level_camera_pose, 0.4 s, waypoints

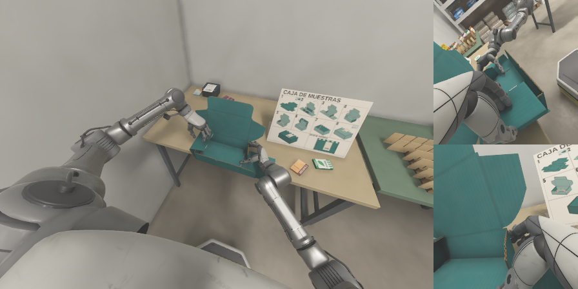R 151 623 480, -71 54 46, 40 -23 89, 101, tips 9 -7 133, 25 110 136, 7 111 135, -11 111 132. L -95 555 523, 0 100 0, -94 0 35, 38, tips 14 -23 134, 25 -77 135, 6 -78 135, -11 -79 131. Base. Camera 1438, 0 76 65, 100 0 0
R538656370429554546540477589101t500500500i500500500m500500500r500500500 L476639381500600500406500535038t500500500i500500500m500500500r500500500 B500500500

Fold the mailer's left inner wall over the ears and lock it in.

R538657370431554547540475588097t501503501i500498501m500500499r500501500 L473642382500600500407500536042t500501499i500496501m500497500r500499500
